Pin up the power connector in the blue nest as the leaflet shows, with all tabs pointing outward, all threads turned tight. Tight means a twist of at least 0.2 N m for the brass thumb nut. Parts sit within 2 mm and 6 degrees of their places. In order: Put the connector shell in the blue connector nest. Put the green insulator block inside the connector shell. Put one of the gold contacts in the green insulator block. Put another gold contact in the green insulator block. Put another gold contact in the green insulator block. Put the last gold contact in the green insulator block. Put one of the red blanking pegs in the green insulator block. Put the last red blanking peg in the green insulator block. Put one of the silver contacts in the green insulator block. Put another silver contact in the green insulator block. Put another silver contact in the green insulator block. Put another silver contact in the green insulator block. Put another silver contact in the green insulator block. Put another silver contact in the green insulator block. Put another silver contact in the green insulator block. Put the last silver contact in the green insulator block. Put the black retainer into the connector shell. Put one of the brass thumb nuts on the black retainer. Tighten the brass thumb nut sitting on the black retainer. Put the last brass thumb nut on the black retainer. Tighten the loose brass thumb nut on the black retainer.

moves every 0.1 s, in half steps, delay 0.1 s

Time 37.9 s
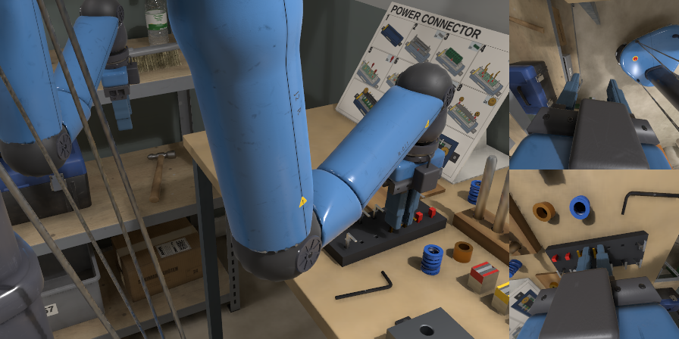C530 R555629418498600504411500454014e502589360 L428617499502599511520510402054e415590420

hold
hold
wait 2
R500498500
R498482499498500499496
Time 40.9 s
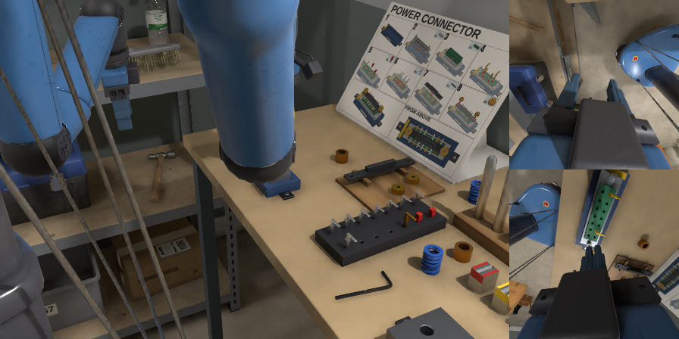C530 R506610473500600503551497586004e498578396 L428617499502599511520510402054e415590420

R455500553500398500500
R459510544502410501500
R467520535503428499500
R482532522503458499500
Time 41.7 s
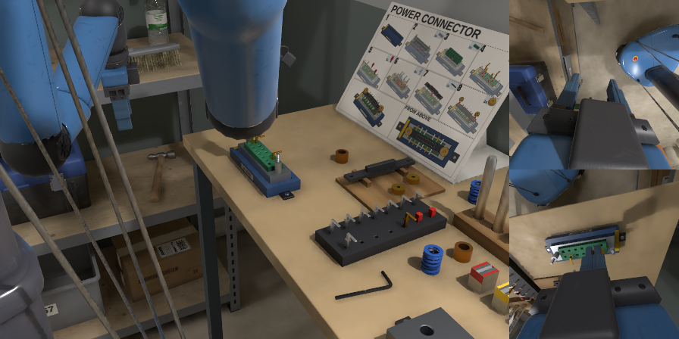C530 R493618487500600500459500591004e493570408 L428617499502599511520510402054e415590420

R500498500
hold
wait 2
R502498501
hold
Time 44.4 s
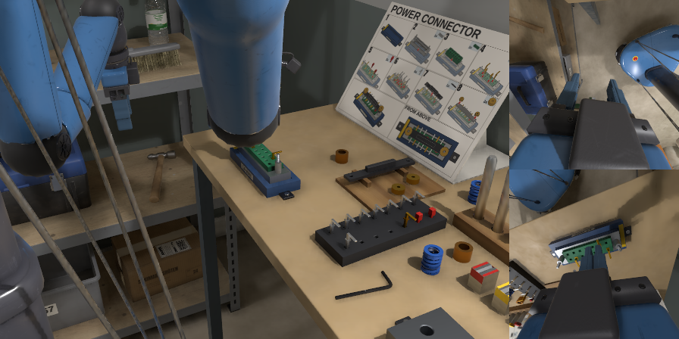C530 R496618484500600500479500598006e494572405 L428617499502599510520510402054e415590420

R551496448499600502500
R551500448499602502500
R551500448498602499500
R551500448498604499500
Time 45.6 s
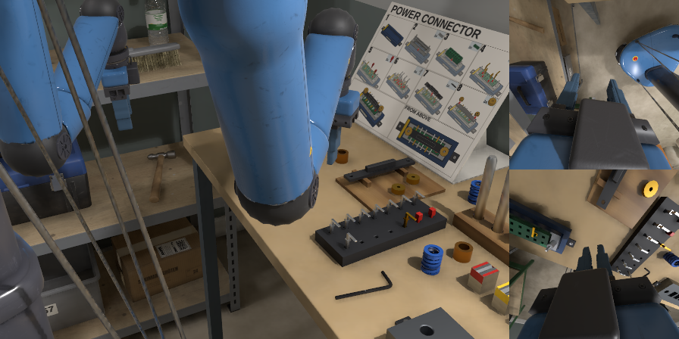C530 R531617450501600503584501446014e503585379 L428617499502599510520510402054e415590420

R551500448504602502500
R551500448504602502500
R551500448504602502500
R550500449504604502500
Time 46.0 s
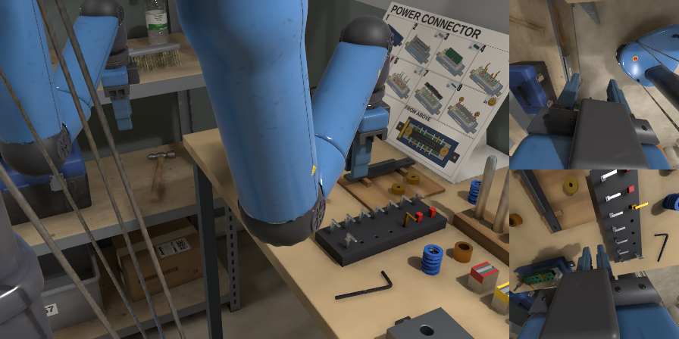C530 R542617439502600504521504402014e504587372 L428617499502599511520510402054e415590420

R550500449503604504500
R550500449503604504500
R550502449503602504500
R550510449500600504500
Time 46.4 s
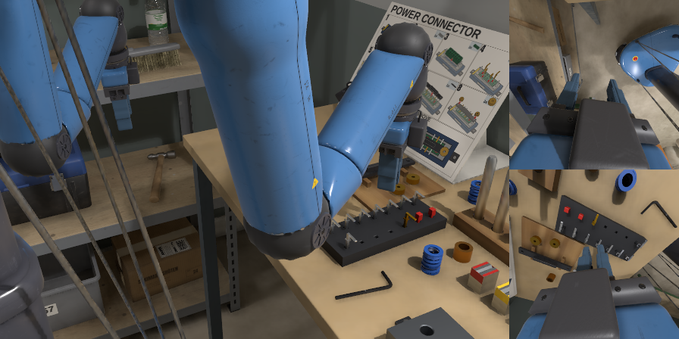C530 R554617428503600505444506417014e506588367 L428617499502599511520510402054e415590420

R540522462500580509500
R523538480501548512500
R511536492500522509500
R504518497
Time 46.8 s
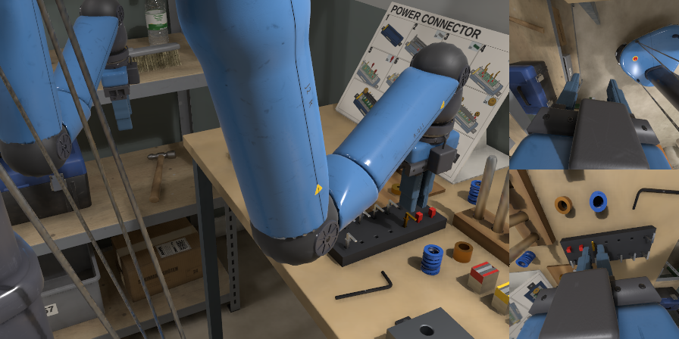C530 R561624421498600504411500455014e508588365 L428617499502599511520510402054e415590420

hold
hold
hold
hold
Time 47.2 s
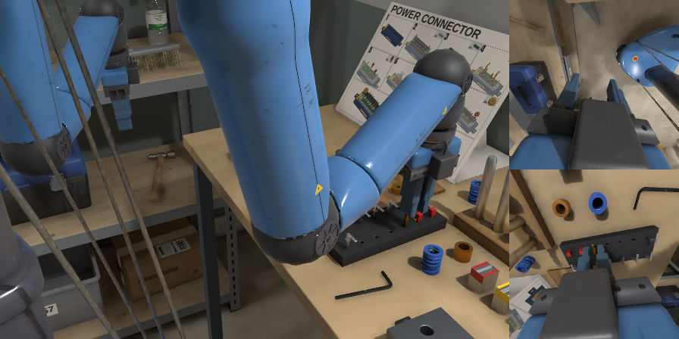C530 R562625421497600504410500456014e508588365 L428617499502599511520510402054e415590420

R502510501501498498500
R501522503501496498500
R499524502
R502518501500498500492
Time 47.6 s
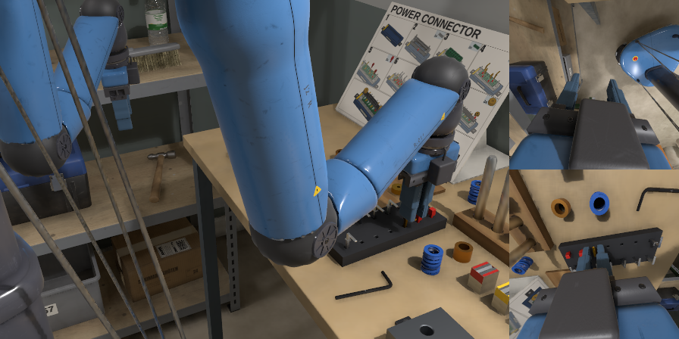C530 R562628421498600504411500454014e507588364 L428617499502599511520510402054e415590420

R500510500
hold
R500500500
R500498500
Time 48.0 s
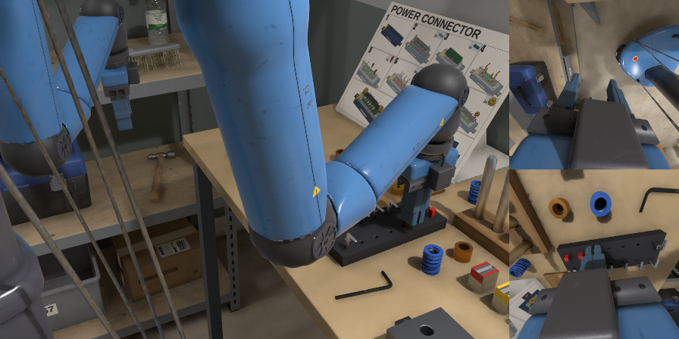C530 R562630421498600504411500454004e507588364 L428617499502599511520510402054e415590420

R501482498
R501462498501500498500
R499438497504500493500
R494424499505492487500
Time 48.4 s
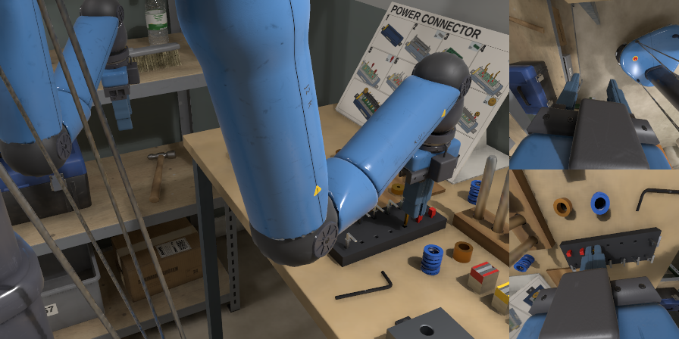C530 R562624421499600505411502454004e507588365 L428617499502599511520510402054e415590420

R478430512505460480500
R461446528506424479500
R452470536500406482500
R451490543493400487500
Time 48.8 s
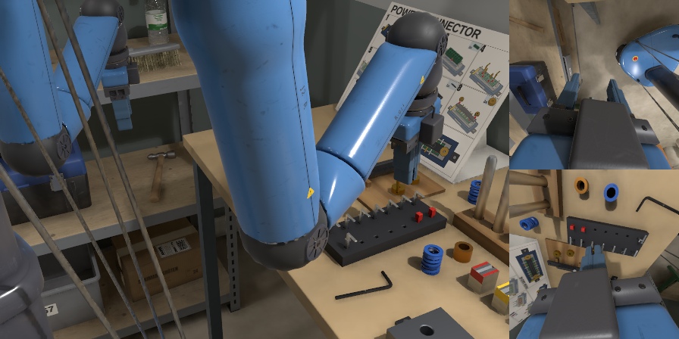C530 R556610425510599512437516424004e504589364 L428617499502599511520510402054e415590420

R452500545492398489500
R453502544492398489500
R452500541492396489500
R451498543492396489500
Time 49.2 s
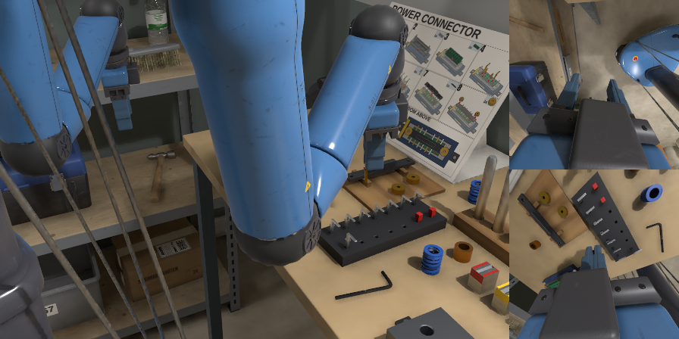C530 R545610434509599513511512401004e502589365 L428617499502599511520510402054e415590420

R451500543492398489500
R451500543494398490500
R453498544494398490500
R453500544492396489500
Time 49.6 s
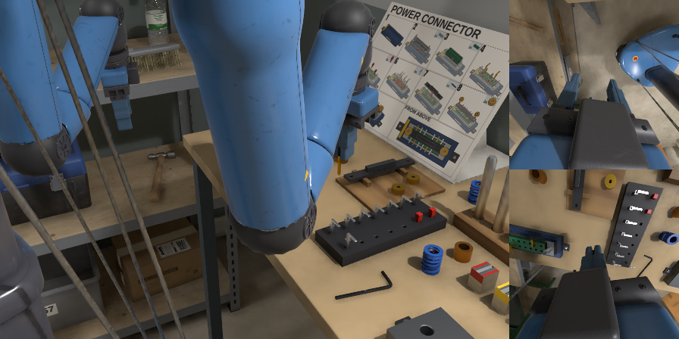C530 R534610444506599514579504439004e502588369 L428617499502599511520510402054e415590420

R451498543492396489500
R451498543494396490500
R453500544494398490500
R451500543494398490500
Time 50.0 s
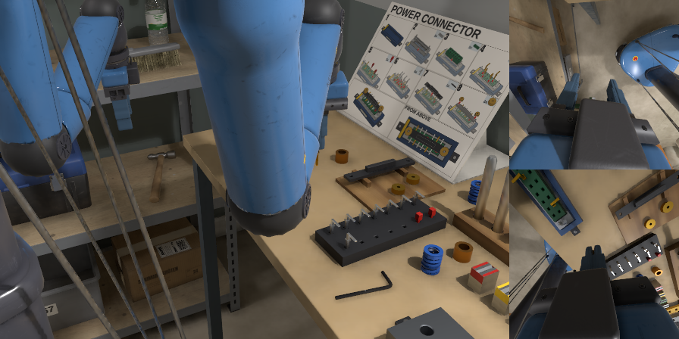C530 R524610453504599512599494514004e501586376 L428617499502599511520510402054e415590420

R451498544493396492500
R452498545493396492500
R453498544495396493500
R453500544494398495500
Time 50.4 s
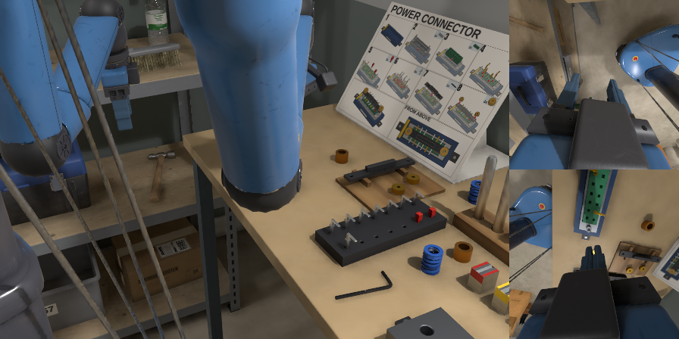C530 R513610463502600509559491581004e499584384 L428617499502599511520510402054e415590420

R452500545491398495500
R453500544491398495500
R458510539492410498500
R466522532493428501500
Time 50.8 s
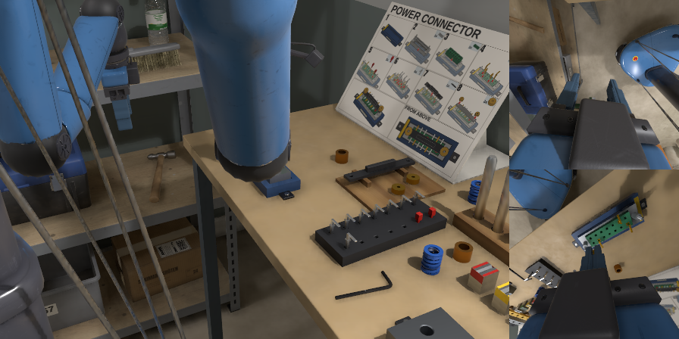C530 R502610473501600503485497599004e497579395 L428617499502599511520510402054e415590420

R480534517496458500500
R493538505500484500500
R500524500
hold
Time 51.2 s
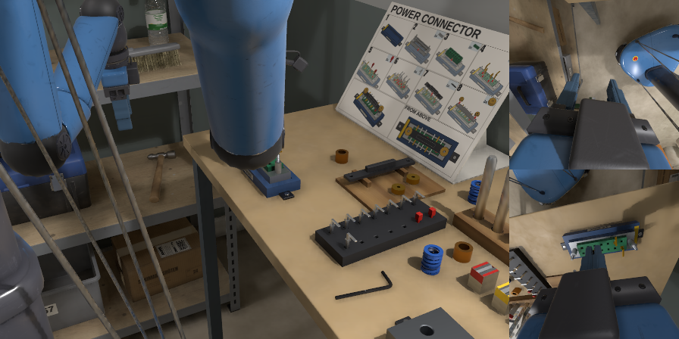C530 R498618476500600500459500591004e495577398 L428617499502599510520510402054e415590420

hold
hold
R500506500
R500514500501502503500
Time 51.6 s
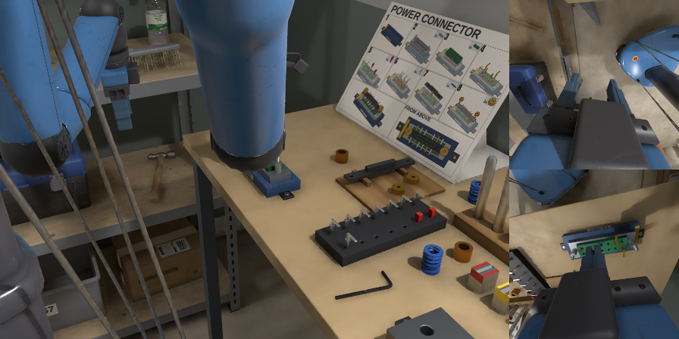C530 R498618476500600500459500591004e495577398 L428617499502599511520510402054e415590420

R500516500
R500516500500500500500
R501520498
R501524498
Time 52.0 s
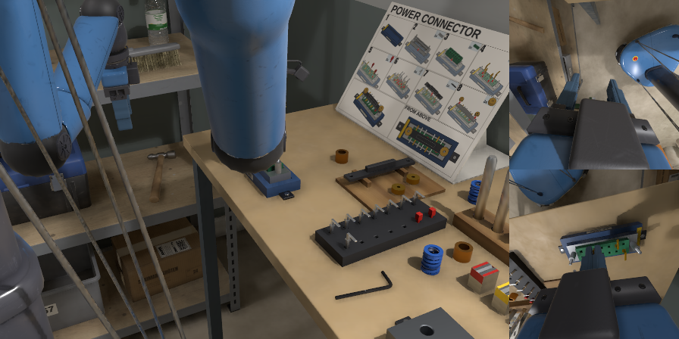C530 R498622476499600500459499591004e495577397 L428617499502599511520510402054e415590420

R500526500
R500526500
R500516500
hold
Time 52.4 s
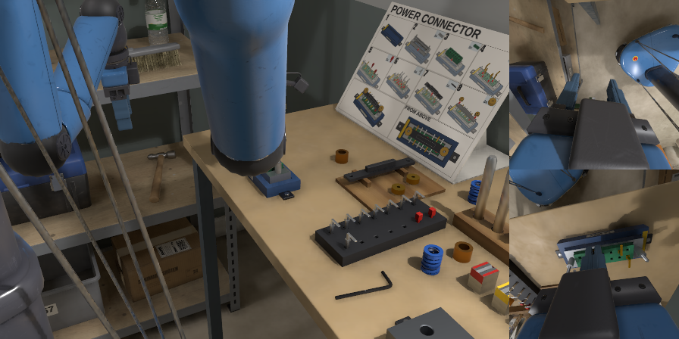C530 R498627476499600500459500591004e495578397 L428617499502599511520510402054e415590420

hold
R500502500500500500504
hold
R500492500
R500472500
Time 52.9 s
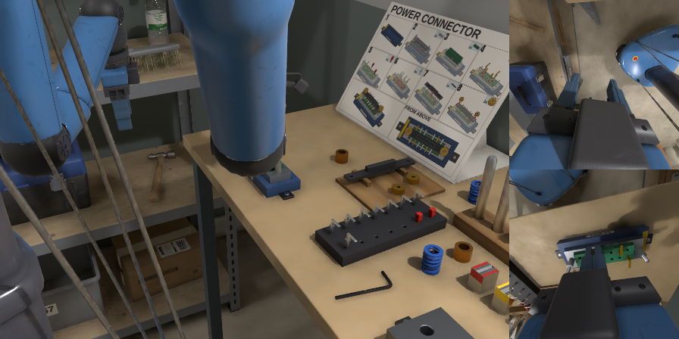C530 R498628476499600500459499591006e495578396 L428617499502599511520510402054e415590420

R509456496500506500500
R524454483500516500500
R546464467499530497511
R567482451498544499500
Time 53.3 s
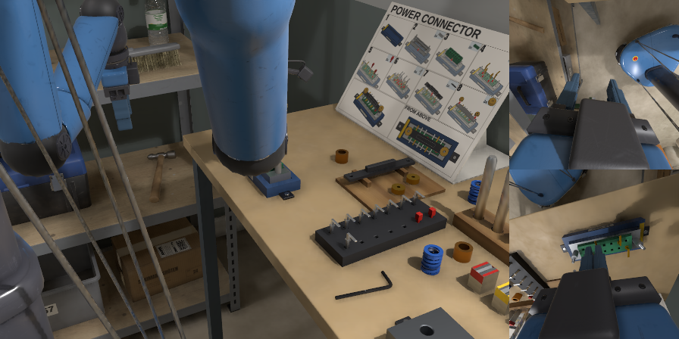C530 R501620474499600500465499594006e496578396 L428617499502599510520510402054e415590420

R581494442500554500500
R584500440500556500500
R584500440500554500500
R584500440500554500500
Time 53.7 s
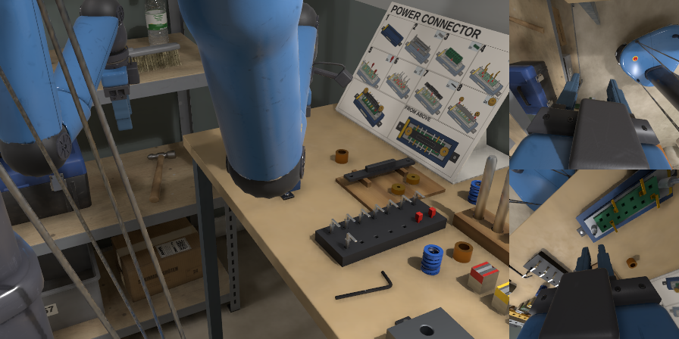C530 R518617463500600501502499600017e501582388 L428617499502599511520510402054e415590420

R582500441501556498500
R582500441501556498500
R584500440501554498500
R584500440501554498500
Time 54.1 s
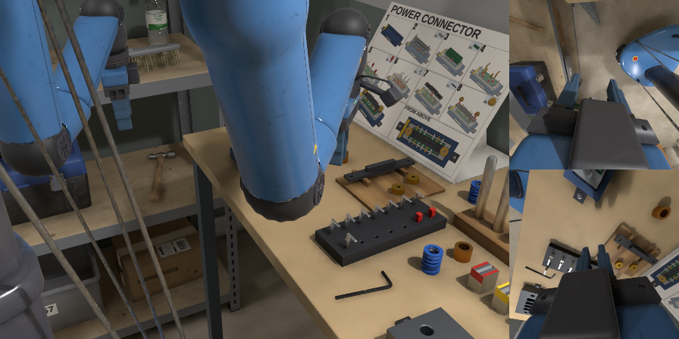C530 R536617450500600502544498590017e506585380 L428617499502599511520510402054e415590420

R583500439500556500500
R584500441500556500500
R576508447499550502500
R565520457496542503500
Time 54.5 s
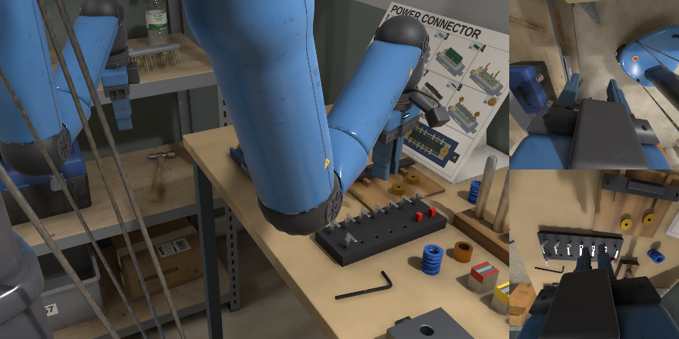C530 R555617437501600502577498563017e510585374 L428617499502599511520510402054e415590420

R545534469495528502500
R521544486497514501500
R504538496
R500518500
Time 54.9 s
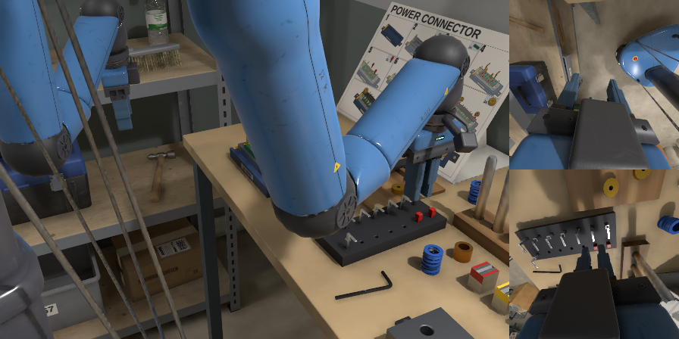C530 R566624430499600500590501544017e513585373 L428617499502599511520510402054e415590420

hold
hold
R500512500499500497500
R500526500499502497500
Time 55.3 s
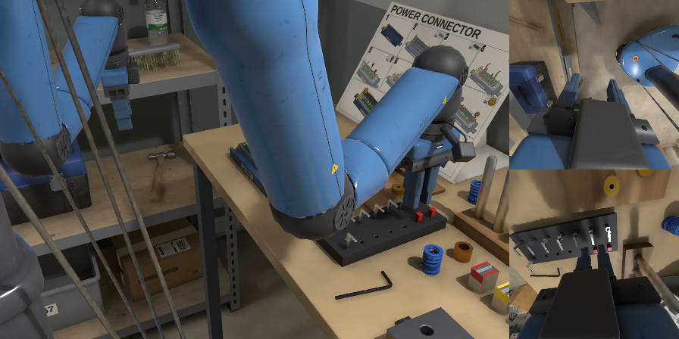C530 R566627430499600500590500544017e513585372 L428617499502599511520510402054e415590420

R499528502
R500524500501500498500
R500514500
hold
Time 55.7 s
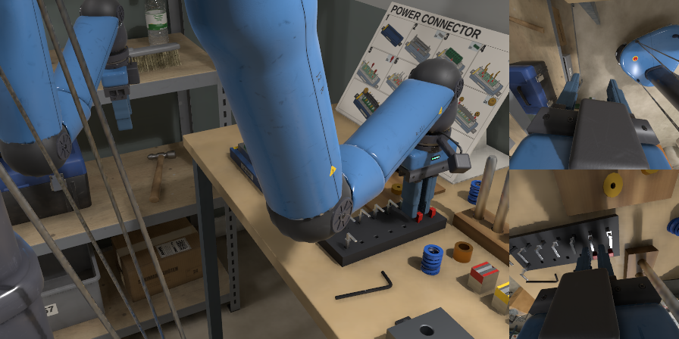C530 R566632430501600500590499544017e512586372 L428617499502599511520510402054e415590420

hold
R500498500500500500490
hold
R500500500
hold
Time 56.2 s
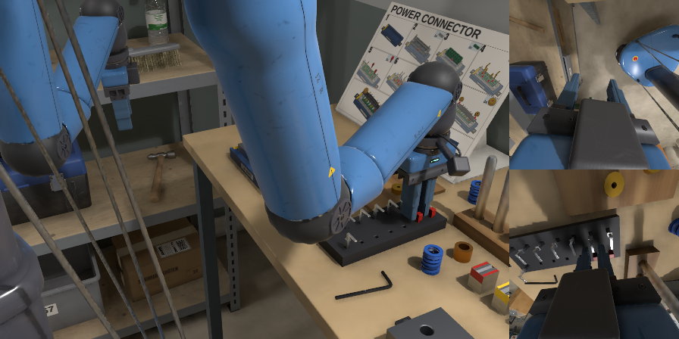C530 R566633430501600500590499544012e512586371 L428617499502599511520510402054e415590420

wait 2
R498498499
R498482499
R500462500
R500440500
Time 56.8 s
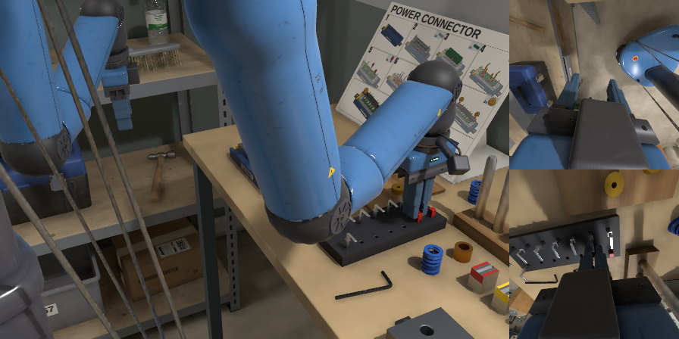C530 R566632430501600500590499544008e512586371 L428617499502599511520510402054e415590420

R494424504502500501500
R471430521506500496500
R448444541513500493500
R431470557509502496500
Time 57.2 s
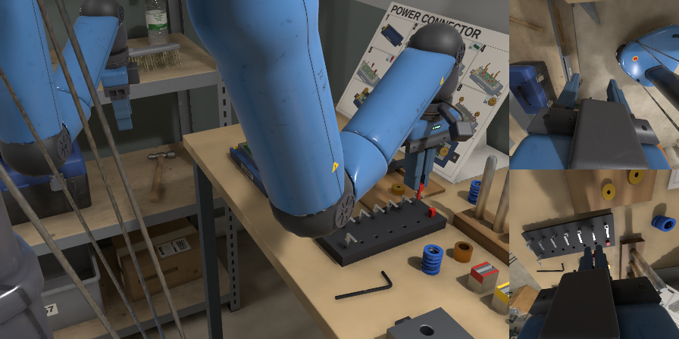C530 R563617432503600503590497544008e512585373 L428617499502599511520510402054e415590420

R424490567
R422498570501500503500
R424500571500500504500
R424502571497502505500
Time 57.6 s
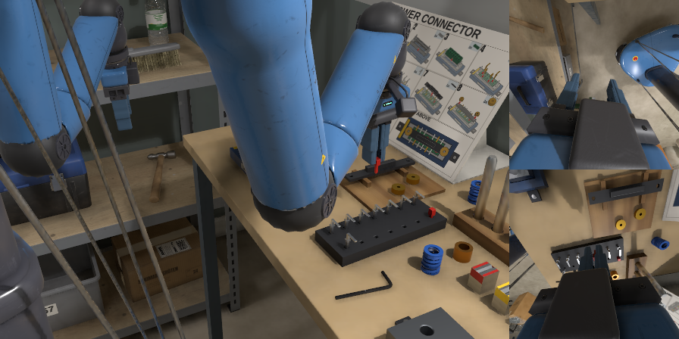C530 R547613445504600507590493543008e508585377 L428617499502599511520510402054e415590420

R422500570495502506500
R422498570493500505500
R422498570494500504500
R422500570496502503500
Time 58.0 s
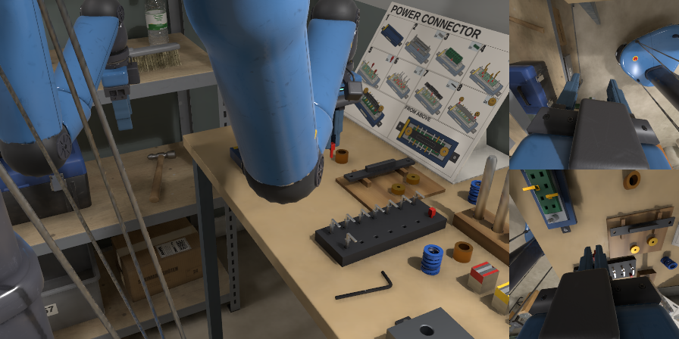C530 R529613461501600502591498542008e505581388 L428617499502599511520510402054e415590420

R423500568
R423498568499500502500
R426500566
R442512553
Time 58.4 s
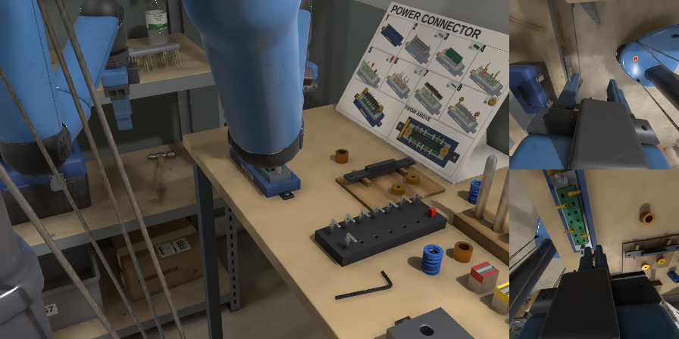C530 R512613476500600499591500541008e500575400 L428617499502599511520510402054e415590420

R460524536
R480534517502502501500
R496536504
R501524498
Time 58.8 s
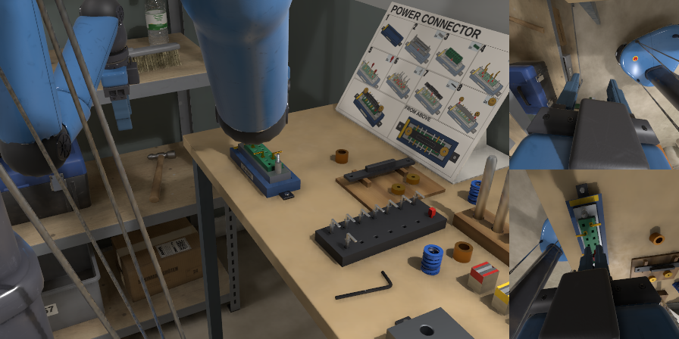C530 R502618485500600499591500541008e497571406 L428617499502599511520510402054e415590420

hold
R500500500
hold
hold
